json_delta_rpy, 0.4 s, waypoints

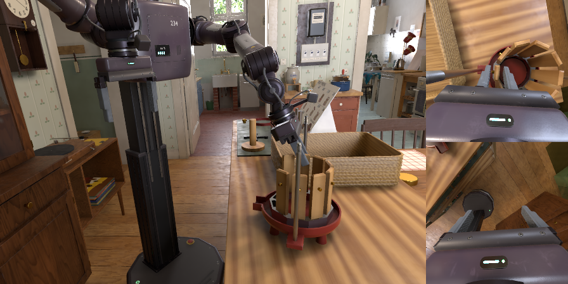R 392 -351 337, 0 0 -100, 0 -100 0, 110. L 674 -21 165, 43 15 -89, 33 -95 0, 28. Base. Camera 935 -682 447, -63 71 -31, 76 65 -6

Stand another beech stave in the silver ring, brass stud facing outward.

{"right": {"rotation": {"roll": -0.1, "pitch": -0.1, "yaw": 0.0}}, "left": {"position": {"x": -15.7, "y": 4.7, "z": 39.1}, "rotation": {"roll": -1.9, "pitch": 0.6, "yaw": 3.0}}, "base": {"forward": 0.1, "left": 0.0, "turn_left": 0.0}}
